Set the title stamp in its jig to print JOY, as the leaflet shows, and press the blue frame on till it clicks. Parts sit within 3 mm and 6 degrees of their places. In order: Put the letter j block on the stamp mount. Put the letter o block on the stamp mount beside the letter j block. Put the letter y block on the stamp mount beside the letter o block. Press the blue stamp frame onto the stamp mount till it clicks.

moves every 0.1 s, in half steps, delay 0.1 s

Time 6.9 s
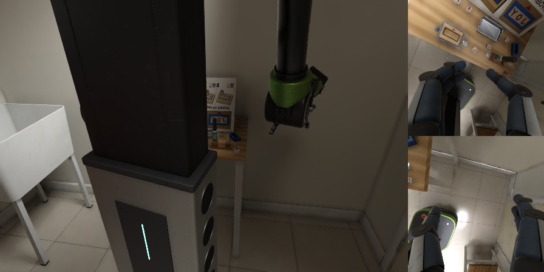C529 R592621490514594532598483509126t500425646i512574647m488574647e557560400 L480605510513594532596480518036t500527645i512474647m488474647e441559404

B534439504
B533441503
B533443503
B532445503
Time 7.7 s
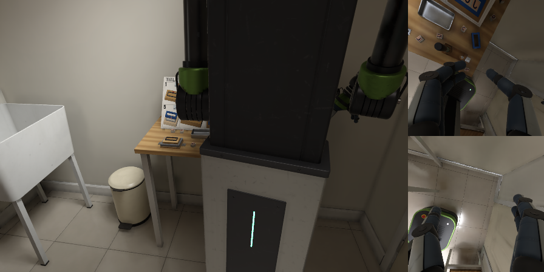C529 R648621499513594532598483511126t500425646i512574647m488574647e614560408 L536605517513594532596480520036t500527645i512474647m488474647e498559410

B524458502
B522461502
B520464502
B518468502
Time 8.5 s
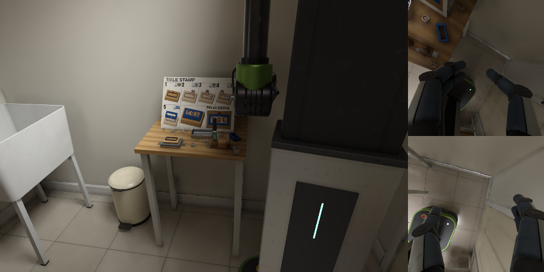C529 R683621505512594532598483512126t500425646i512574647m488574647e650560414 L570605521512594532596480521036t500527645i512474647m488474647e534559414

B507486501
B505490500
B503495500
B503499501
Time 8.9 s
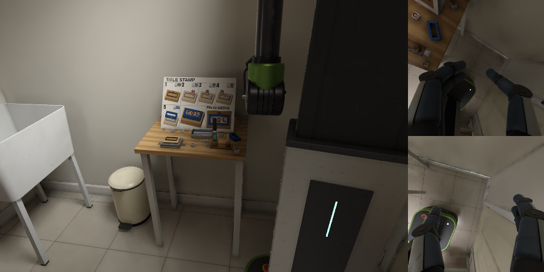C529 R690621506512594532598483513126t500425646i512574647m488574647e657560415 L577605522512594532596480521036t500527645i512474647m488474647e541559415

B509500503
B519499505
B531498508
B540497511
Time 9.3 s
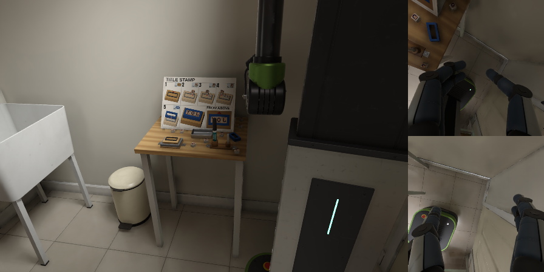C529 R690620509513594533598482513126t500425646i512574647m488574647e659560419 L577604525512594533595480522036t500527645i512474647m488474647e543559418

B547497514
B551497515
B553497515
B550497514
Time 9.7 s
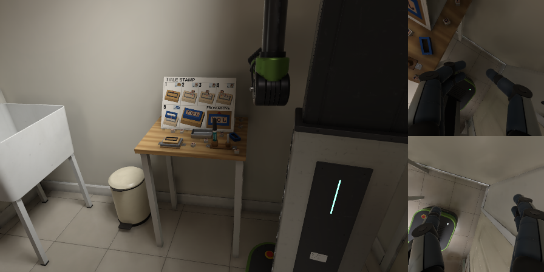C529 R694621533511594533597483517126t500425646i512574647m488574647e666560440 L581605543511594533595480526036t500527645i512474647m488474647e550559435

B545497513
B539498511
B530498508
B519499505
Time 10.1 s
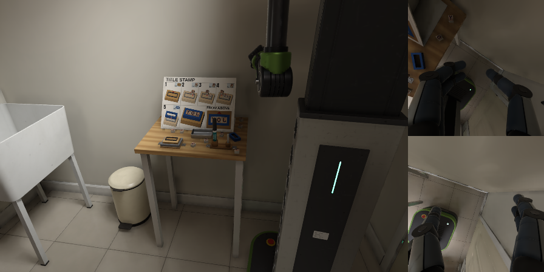C529 R697621555510594533596483521126t500425646i512574647m488574647e673560461 L584605562509594533593480530036t500527645i512474647m488474647e557559451

hold
hold
hold
hold
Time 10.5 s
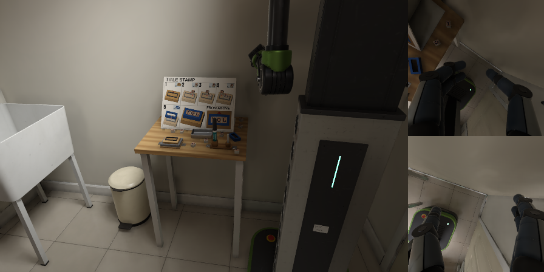C529 R698621561509594533596483522126t500425646i512574647m488574647e674560466 L584605566509594533593480531036t500527645i512474647m488474647e559559455

hold
hold
hold
hold
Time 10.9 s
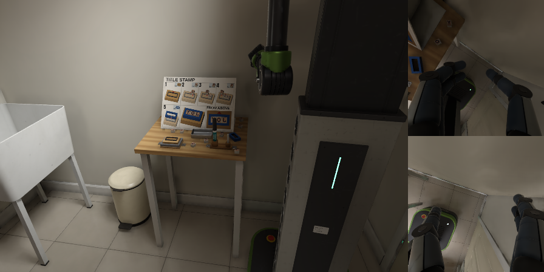C529 R697621560509594533596483522126t500425646i512574647m488574647e674560467 L584605566509594533593480530036t500527645i512474647m488474647e559559456

hold
hold
hold
hold
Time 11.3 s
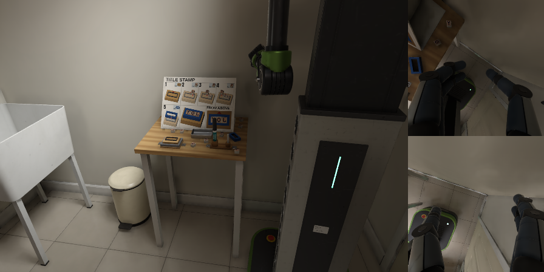C529 R697621560509594533596483522126t500425646i512574647m488574647e674560467 L584605566509594533593480530036t500527645i512474647m488474647e559559455

L488508496499504502500
L474518491496508505500
L451532482493516510500
L430546474492522514500
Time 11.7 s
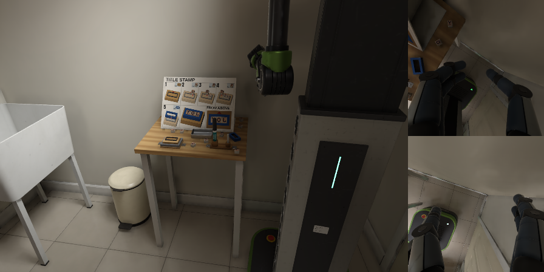C529 R698621561509594533596483522126t500425646i512574647m488574647e674560467 L582606565509594532594482529036t500527645i512474647m488474647e559559456

L410560461491526516500
L396570449491528516500
L392574434490528510500
L395574420488524506500
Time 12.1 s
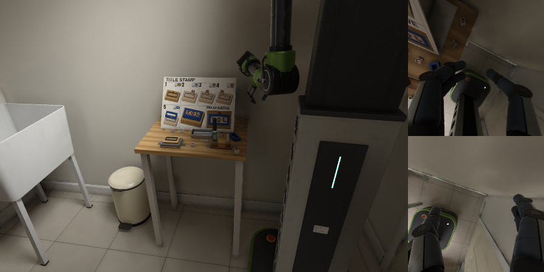C529 R697621560509594533596483522126t500425646i512574647m488574647e674560467 L567616559505596527598491515036t500527645i512474647m488474647e563560457

L403568406486520499500
L415562393482514494500
L436554378482506494500
L454550367480498497500
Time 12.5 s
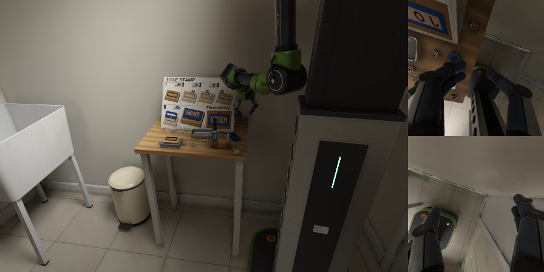C529 R697621560509594533596483522126t500425646i512574647m488574647e674560467 L549629544508598519600491502036t500527645i512474647m488474647e570560460

L471548360478490506500
L482550363475486511500
L479554383472486514500
L473558408472490514500
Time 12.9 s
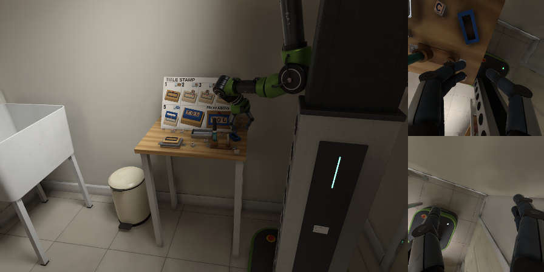C529 R697621560509594533596483522126t500425646i512574647m488574647e674560467 L542638520507599507599493507036t500527645i512474647m488474647e580558458

L471550439478494513500
L474538461483496510500
L484522481
L492508491495498504500
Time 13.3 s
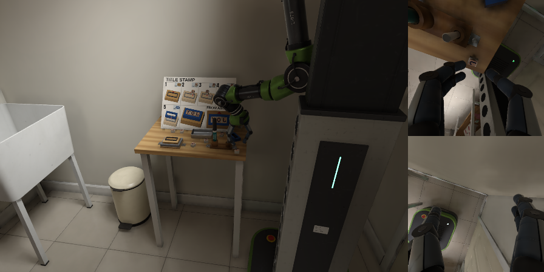C529 R698621560509594533596483522126t500425646i512574647m488574647e674560467 L538647507500600494599501512036t500527645i512474647m488474647e583557459

hold
hold
hold
hold
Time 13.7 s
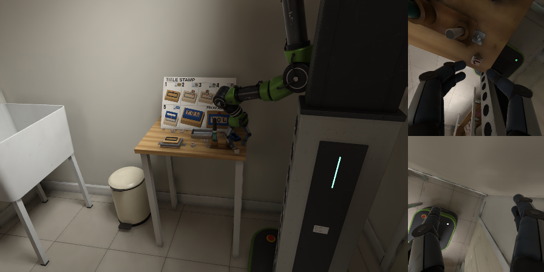C529 R697621560509594533596483522126t500425646i512574647m488574647e674560467 L537648506498600492599503513036t500527645i512474647m488474647e582557460

hold
L501510498
L501520498500498500500
L501528498500496500500
L501530498
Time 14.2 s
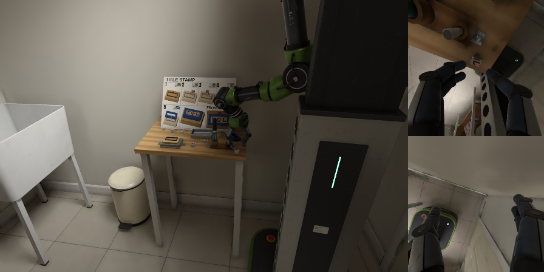C529 R697621560509594533596483522126t500425646i512574647m488574647e674560467 L537650506498600491599503513036t500527645i512474647m488474647e582558460

L501530498
L500528500
L498520499
L498512499t500496500i500504500m500504500
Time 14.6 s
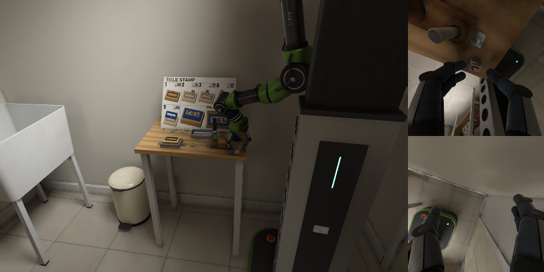C529 R697621560509594533596483522126t500425646i512574647m488574647e674560467 L537655506498600491599503515036t500527645i512474647m488474647e580558461

Lt500490500i500505500m500505500
Lt500495500i500505500m500505500
Lt500495500i500505500m500505500
Lt500497500i500505500m500505500
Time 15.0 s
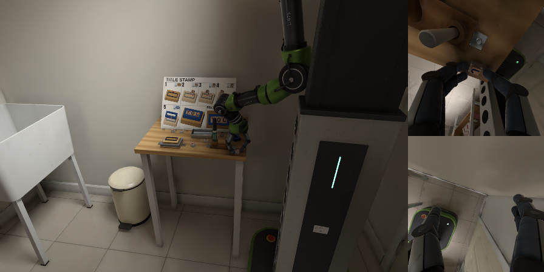C529 R697621560509594533596483522126t500425646i512574647m488574647e674560467 L537657506498600491599503515025t500520645i512478647m488478647e579558462

Lt500498500i500501500m500501500
Lt500495499i500504499m500504499
Lt500498499i500502499m500502499
Lt500495498i500505498m500505498
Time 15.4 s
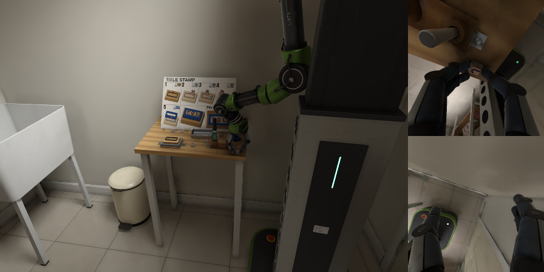C529 R697621560509594533596483522126t500425646i512574647m488574647e674560467 L537657506498600491599503515019t500517645i512481647m488482647e579558462

Lt500492497i500508498m500506498
Lt500491496i500509497m500506498
L498484499t500492497
L496466499502498501500t500494498i500510497
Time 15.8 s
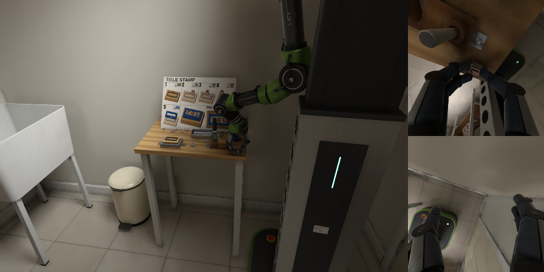C529 R697621560509594533596483522126t500425646i512574647m488574647e674560467 L537657506498600491599503515012t500514644i512482647m488488644e580558462

L478448496508490506500
L458440494518480513500t500495499
L423442490527464520500
L395452488532450524500t500495499m500500501
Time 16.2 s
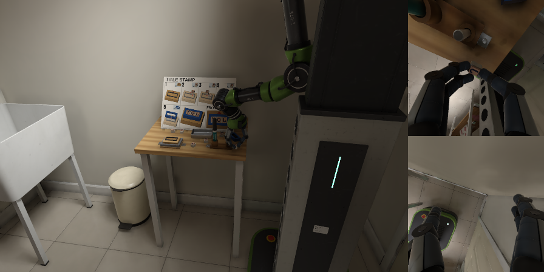C529 R697621560509594533596483522126t500425646i512574647m488574647e674560467 L533649506495600496598505520011t500514644i512482647m488490644e584557461

L372464485532438524500t500496499i500508498m500499501
L359472489527432520500t500497499i500507498
L352476498523428512500t500498500i500506499m500498501
L355478512521426505500t500499500i500505499m500497501
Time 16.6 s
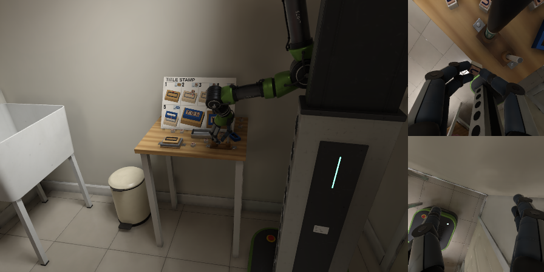C529 R698621560509594533596483522126t500425646i512574647m488574647e674560467 L513642505481597511583510554012t500515645i512482647m488489645e588557471

L364480534518424499500t500501500i500504499m500497501
L374480554518424493500m500497501
L384482571514424488500
L389484580510426480500i500502499
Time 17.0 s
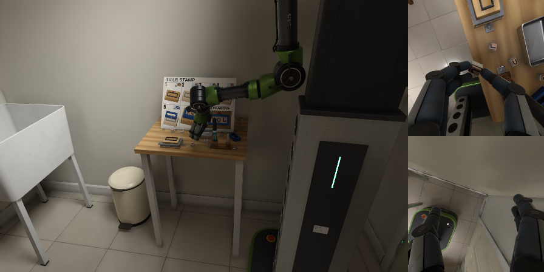C529 R697621560509594533596483522126t500425646i512574647m488574647e674560467 L487638510475596512549502587015t500517645i512482647m488486646e574561475

L398492581502430470500t500498499i500503499
L406500577497436460500t500497499
L422514566490446456500t500496499i500504499m500501500
L437526553488456459500t500496499i500505498m500502499
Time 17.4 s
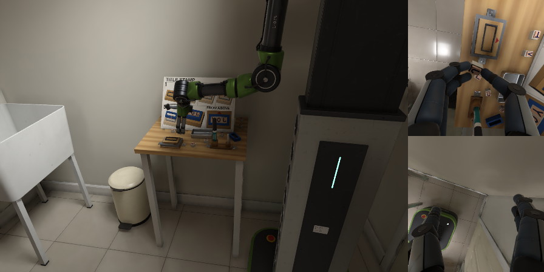C529 R697621561509594533596483522126t500425646i512574647m488574647e674560467 L469637524488599505507496600016t500517645i512483647m488485646e554562479

L462534532491472471500
L484536515496486485500
L498524503
hold
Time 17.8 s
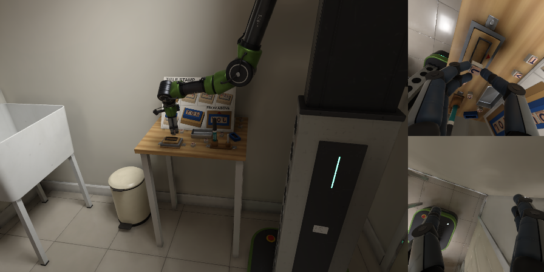C529 R697621561510594533596482522126t500425646i512574647m488574647e674560467 L461643532509600498486503599014t500516645i512483646m488487645e535558486

hold
hold
hold
hold
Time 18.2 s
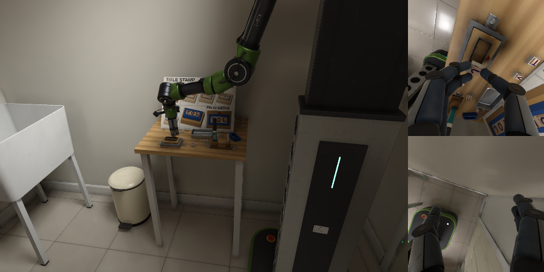C529 R697621560509594533596483522126t500425646i512574647m488574647e674560467 L461644532509600498486503599014t500516645i512483646m488487645e534558487

hold
hold
hold
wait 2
L501498498
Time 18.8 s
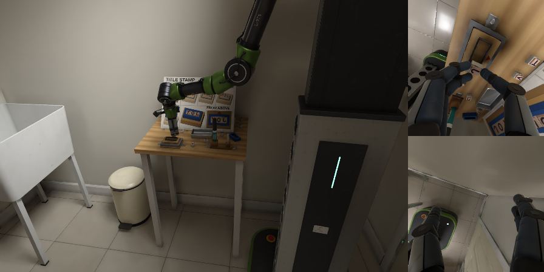C529 R697621560510594533596483522126t500425646i512574647m488574647e674560467 L461644532509600498486503599014t500516645i512483646m488487645e534558487

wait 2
L501502498497498498500
L501508498494496495500
L500514500494496495500
L500516497
L500514497
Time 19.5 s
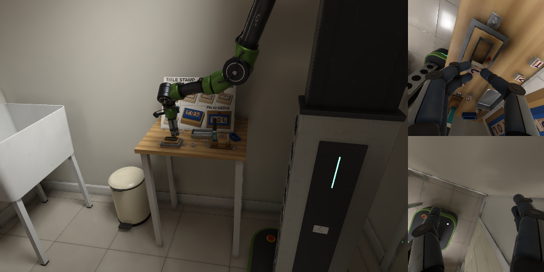C529 R697621560509594533596483522126t500425646i512574647m488574647e674560467 L461646532511599496484506599014t500516645i512483646m488487645e532557488

L501512496
L501510498
L501508498
L503506500
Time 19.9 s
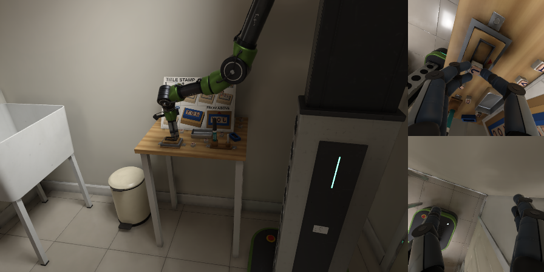C529 R697621561510594533596483522126t500425646i512574647m488574647e674560467 L461648532511599495484507598014t500516645i512483646m488487645e531557488

L504504498
L502502497
hold
hold
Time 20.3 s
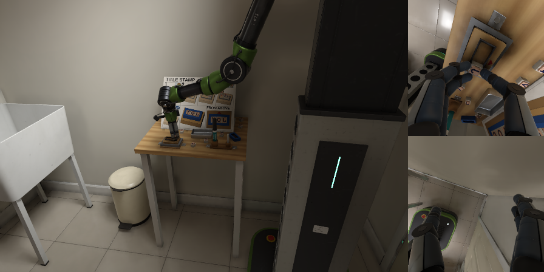C529 R697621560510594533596483522126t500425646i512574647m488574647e674560467 L461649532511599495484507598014t500516645i512482646m488487645e530557489

L501500498
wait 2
Lt500499499i500503499
Lt500501500i500501500
Lt500502500i500499500m500498500
Lt500503500i500497500m500497500
Lt500504500i500496500m500495500
Lt500505500i500495500m500494500
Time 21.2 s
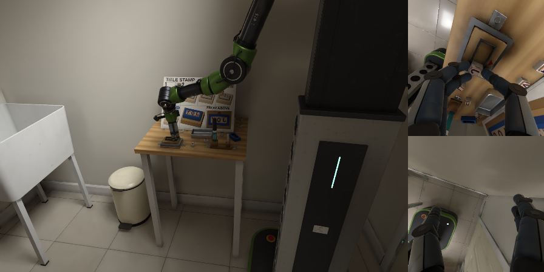C529 R697621560510594533596483522126t500425646i512574647m488574647e674560467 L461650532511599495484507598019t500519645i512480646m488485645e530557489

Li500497500m500494501
Lt500503500i500499500m500495501
L501488498t500502501
L501472498
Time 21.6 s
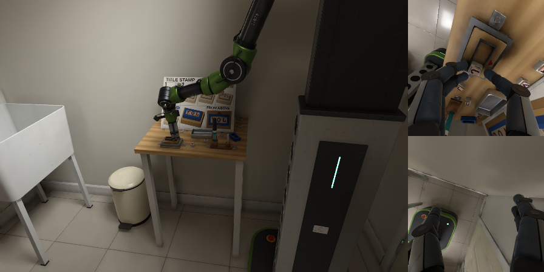C529 R697621560510594533596483522126t500425646i512574647m488574647e674560467 L461650532511599495484507598028t500523645i512477647m488479646e530557489

L506454499502506504500t500504500i500497500m500496500
L517438500506514512500t500503500
L532438504513526527500
L550450509517542537500
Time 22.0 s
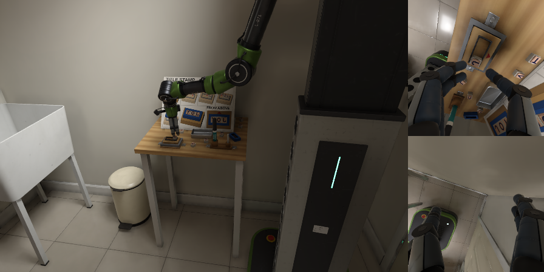C529 R697621561510594533596482522126t500425646i512574647m488574647e674560467 L462641532506600497489504599035t500527645i512475647m488475646e535558487

L565468513518556543500
L575480516516566542500
L581492518513572537500
L583502522506576529500
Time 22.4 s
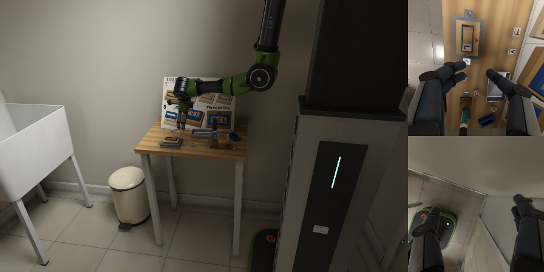C529 R697621560509594533596483522126t500425646i512574647m488574647e674560467 L473636535482598510524495597035t500527646i512474647m488474646e554562480

L587508524501578523500
L585510525497580518500
L585508525492580514500
L584508524489580512500
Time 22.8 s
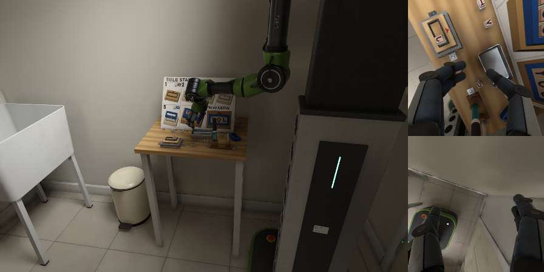C529 R697621560509594533596483522126t500425646i512574647m488574647e674560467 L488637540475595521567501574035t500527646i512474647m488474646e563562475

L584506524487580511500
L582506523486580509500
L581506522486580509500
L581506522487580511500
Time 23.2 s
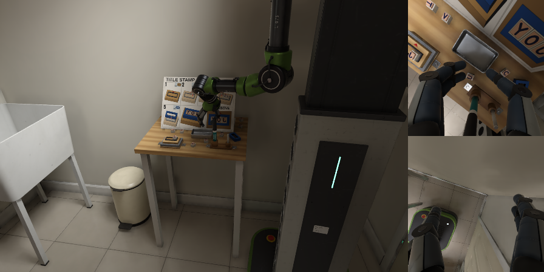C529 R697621560509594533596483522126t500425646i512574647m488574647e674560467 L504638544479595524594512533036t500527646i512474647m488474646e565562474

L582506523489580512500
L582508523491580513500
L583508522491580513500
L583508522492580511500
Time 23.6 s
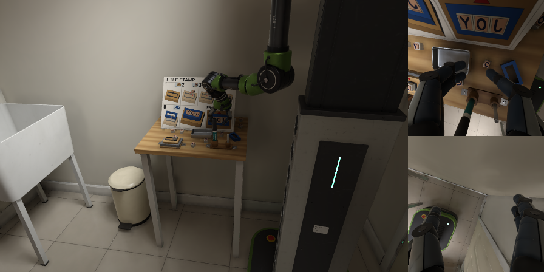C529 R697621560509594533596483522126t500425646i512574647m488574647e674560467 L519640548484595527596521483036t500527646i512474647m488474646e564562472

L583506522493580512500
L581506522493580512500
L580504519492580514500
L579502521493580517500
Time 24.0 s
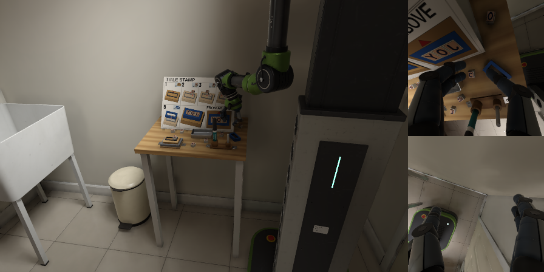C529 R697621560509594533596483522126t500425646i512574647m488574647e674560467 L534641552490595529574527438036t500527646i512474647m488474646e562562472

L575502520491580518500
L568504525490578520500
L554510535487576525500
L535516550483572530500
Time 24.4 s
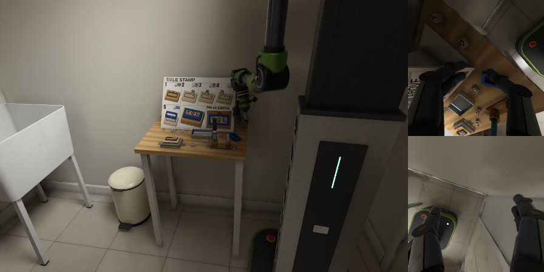C529 R697621560509594533596483522126t500425646i512574647m488574647e674560467 L547642557492596528531529409036t500527646i512474647m488474646e560562474

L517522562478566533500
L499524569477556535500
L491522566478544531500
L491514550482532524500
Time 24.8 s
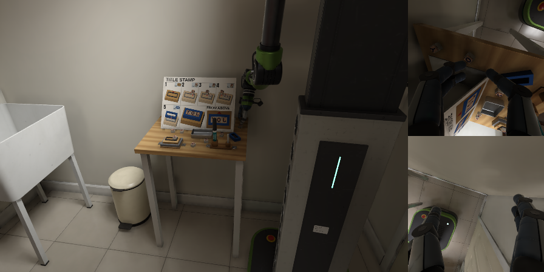C529 R697621560509594533596483522126t500425646i512574647m488574647e674560467 L550646568481596520488518402036t500527646i512474647m488474646e560561489

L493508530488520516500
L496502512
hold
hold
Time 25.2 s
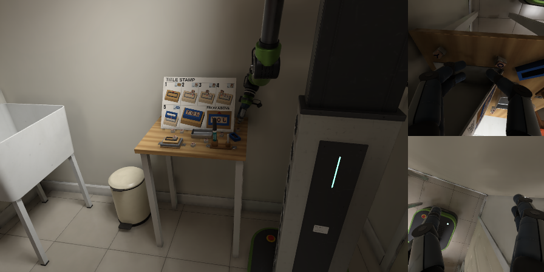C529 R697621561509594533596483522126t500425646i512574647m488574647e674560467 L548648573474595516475510404036t500527646i512474647m488474646e561559502

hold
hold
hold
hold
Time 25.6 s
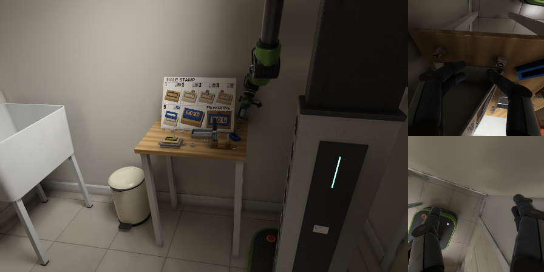C529 R697621560509594533596483522126t500425646i512574647m488574647e674560467 L548648573474595516475510404036t500527646i512474647m488474646e561559502

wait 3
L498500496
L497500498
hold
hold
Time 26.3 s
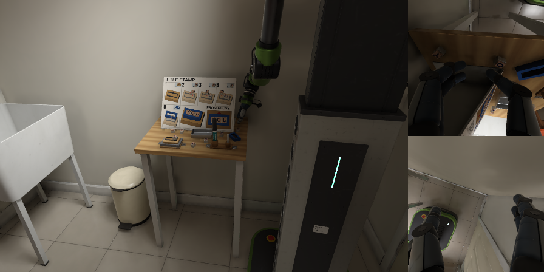C529 R697621560509594533596483522126t500425646i512574647m488574647e674560467 L548648573474595516475510404036t500527646i512474647m488474646e561559502

hold
L499498484500504500500
L497498470500508500500
L488498452500514500500
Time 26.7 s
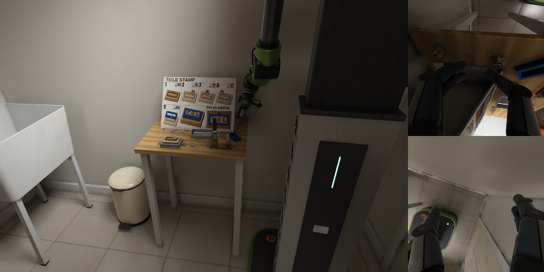C529 R697621561509594533596483522126t500425646i512574647m488574647e674560467 L548648572475595516474510404036t500527646i512474647m488474646e561559501

L480498443502516501500
L476500448502516501500
L477500461502514501500
L485500479
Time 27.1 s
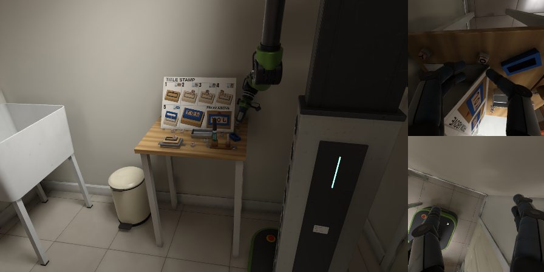C529 R697621560509594533596483522126t500425646i512574647m488574647e674560467 L545648563476595519465510407036t500527646i512474647m488474646e560561490

hold
hold
hold
hold
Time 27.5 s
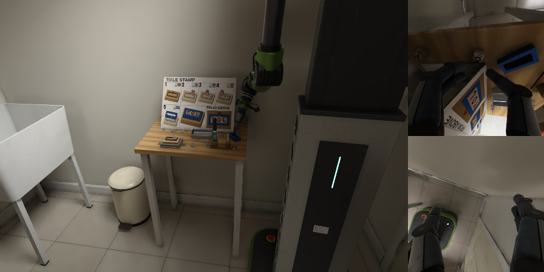C529 R697621561509594533596483522126t500425646i512574647m488574647e674560467 L543648562476595520463510408036t500527646i512474647m488474646e560561486

hold
hold
hold
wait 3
L498500499
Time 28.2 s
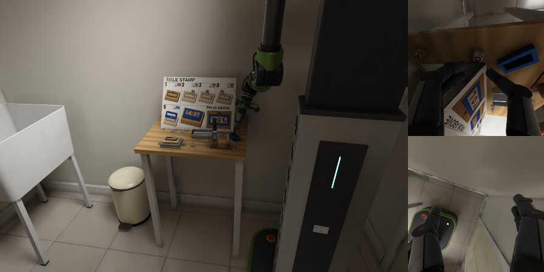C529 R697621560509594533596483522126t500425646i512574647m488574647e674560467 L543648562476595520463510408036t500527646i512474647m488474646e560561486

hold
hold
L500498500
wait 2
L500510497
L501520498
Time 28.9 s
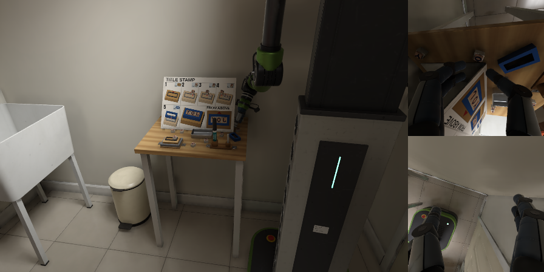C529 R697621560509594533596483522126t500425646i512574647m488574647e674560467 L543648562476595520463510408036t500527646i512474647m488474646e560561487

L501528498500502500500
L500532500
L498530499
L500528500
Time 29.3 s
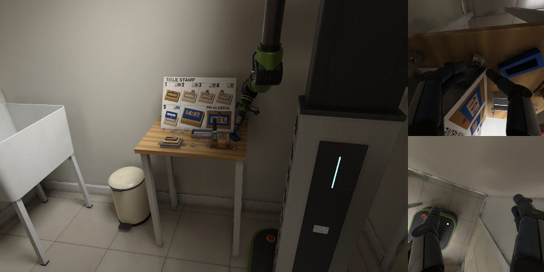C529 R697621560509594533596483522126t500425646i512574647m488574647e674560467 L543653562476595520462510408036t500527646i512474647m488474646e560561489

L501520498
L500512497t500496500i500504500m500503501
L500506497t500495500i500505500m500510501
Lt500495500i500505500m500506500
